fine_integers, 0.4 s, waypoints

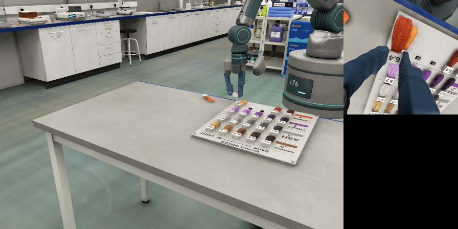R 498 -20 70, -4 7 -100, -59 80 9, 25. Base. Camera 1277 928 478, -40 -83 -39, -90 43 0
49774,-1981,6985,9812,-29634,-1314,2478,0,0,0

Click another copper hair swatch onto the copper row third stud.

44289,8479,5646,8689,-30014,-1513,0,1,-4,2
